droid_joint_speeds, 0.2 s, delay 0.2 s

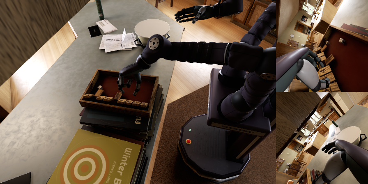R joints -32 -38 1 132 114 -29 -36, 411 -84 421, 66 73 -14, 71 -68 -17, 114, tips 15 -24 137, 21 109 141, 4 109 141, -13 110 136, -28 111 118. L joints 35 2 45 110 -69 49 36, 587 356 285, 2 44 -90, -100 -5 -5, 23, tips 15 -14 139, 15 -69 141, 7 -35 79, -9 -32 69, -22 -32 62. Torso joints 519. Camera 359 827 895, 23 -60 -76, -95 -29 -6

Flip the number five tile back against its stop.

[0.00, 0.00, 0.00, 0.00, 0.00, 0.00, 0.00, 0.00, 0.000, 0.000, 0.000, 0.000, 0.000, 0.000, 0.000, 0.000, 0.000, 0.000, 0.000, 0.000, 0.000, 0.000, 0.000, -0.10, 0.23, -0.03, -0.14, -0.13, 0.05, 0.08, 0.79, 0.000, 0.000, 0.000, 0.000, 0.000, 0.000, 0.000, 0.000, 0.000, 0.000, 0.000, 0.000, 0.000, 0.000, 0.000, 0.000]
